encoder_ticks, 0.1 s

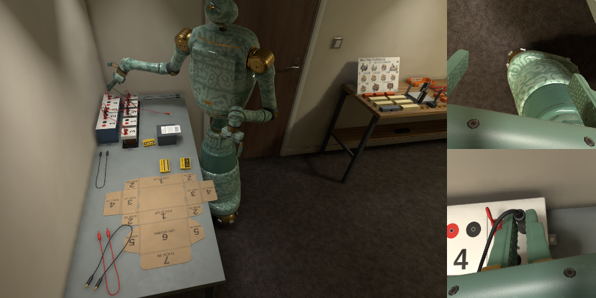R joints -19 31 56 90 60 -68 8, 254 -730 175, 54 -43 -73, -61 -79 2, 11. L joints -14 15 -10 132 55 -127 63, 283 236 121, 19 0 -98, 0 -100 1, 110. Torso joints 480. Base. Camera 1256 755 1036, -67 -38 -64, -53 84 6
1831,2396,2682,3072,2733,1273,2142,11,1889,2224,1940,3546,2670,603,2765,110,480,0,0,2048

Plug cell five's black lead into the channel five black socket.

1845,2383,2671,3043,2710,1327,2106,0,1889,2224,1940,3546,2669,603,2765,110,480,0,0,2048
